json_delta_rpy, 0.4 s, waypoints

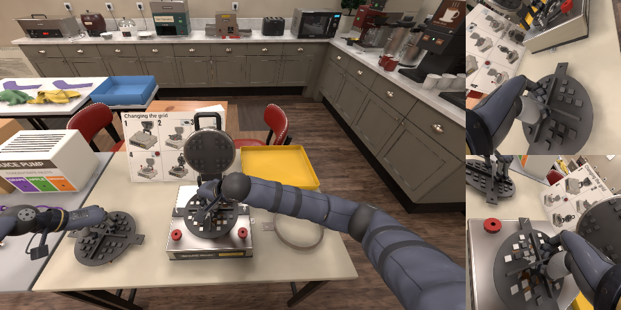R 469 51 904, 0 0 -100, 73 69 0, 16, tips 15 31 124, 23 62 125, 6 62 126, -10 40 60, -21 40 55. L 434 408 839, -1 0 -100, -59 81 1, 16, tips 15 -32 124, 23 -62 125, 7 -63 125, -10 -40 60, -21 -40 54. Base. Camera 135 -4 1465, 72 -5 -69, -6 -100 0

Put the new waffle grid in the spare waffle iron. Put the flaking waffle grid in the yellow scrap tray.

{"right": {"position": {"x": -0.4, "y": -1.1, "z": 44.4}, "rotation": {"roll": 0.2, "pitch": -0.2, "yaw": 0.0}, "grip": 0.01, "thumb": {"thumb_x": 3.2, "thumb_y": 23.5, "thumb_z": -8.6}, "index": {"index_x": -1.0, "index_y": -11.1, "index_z": -3.7}, "middle": {"middle_x": -0.9, "middle_y": -12.2, "middle_z": -4.9}, "ring": {"ring_x": -0.5, "ring_y": 1.4, "ring_z": -3.2}, "little": {"little_x": 0.0, "little_y": 1.0, "little_z": -2.3}}, "left": {"position": {"x": 31.2, "y": -3.1, "z": 64.7}, "rotation": {"roll": -0.1, "pitch": -0.5, "yaw": 1.2}, "grip": 0.00, "thumb": {"thumb_x": 1.9, "thumb_y": -22.6, "thumb_z": -8.9}, "index": {"index_x": -1.0, "index_y": 12.0, "index_z": -4.0}, "middle": {"middle_x": -1.1, "middle_y": 10.4, "middle_z": -4.5}, "ring": {"ring_x": 0.0, "ring_y": -1.1, "ring_z": -2.3}, "little": {"little_x": 0.0, "little_y": -1.0, "little_z": -2.0}}}
